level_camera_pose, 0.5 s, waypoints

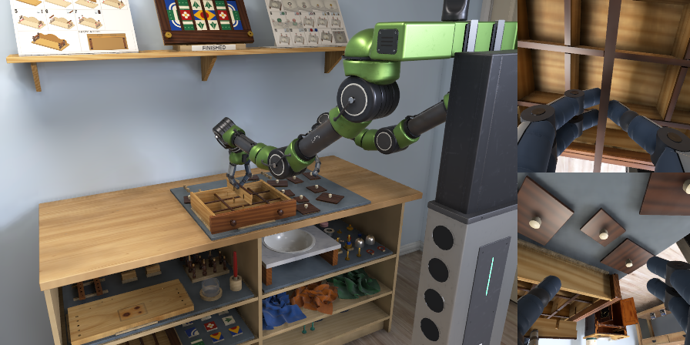R 189 585 1726, -19 87 -46, 92 -1 -39, 83, tips 0 -51 146, 12 49 147, -12 50 146. L -86 588 1576, -8 100 -4, 89 9 45, 1, tips 0 10 144, 12 -9 147, -12 -9 147. Base. Camera 723, 0 32 95, 100 1 0
R547646681481587454592499461083t500500500i500500500m500500500 L478647644492600496589509545001t500500500i500500500m500500500 B500500500

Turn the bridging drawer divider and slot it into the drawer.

R547646681481587454592499461084m500501501 L477652644492600496589509545000t500473485i500529482m500529483
